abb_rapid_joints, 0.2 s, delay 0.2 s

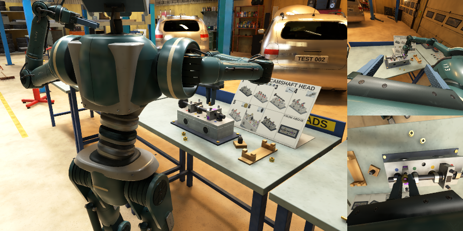R joints 82 38 -83 93 -96 92 -107, 492 -168 178, -1 0 -100, 30 95 0, 16. L joints 16 66 61 132 -48 88 7, 239 270 531, 55 -77 -31, -81 -58 0, 110. Torso joints 487. Base. Camera -661 -530 554, 84 41 -35, 43 -90 -1
T_ROB_R: MoveAbsJ [81.6,37.7,-83.1,93.3,-96.3,92.3,-107.4], vmax, fine, tool0;
T_ROB_R: g_MoveTo 16.1;
T_ROB_L: MoveAbsJ [16.5,66.3,61.1,132.4,-47.5,87.7,7.4], vmax, fine, tool0;
T_ROB_L: g_MoveTo 110.0;
Set_torso [487.5];
Set_base [0.0,0.0,0.0];

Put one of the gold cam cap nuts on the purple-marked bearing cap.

T_ROB_R: MoveAbsJ [81.3,37.5,-83.3,93.2,-96.7,91.8,-107.7], vmax, fine, tool0;
T_ROB_R: g_MoveTo 7.5;
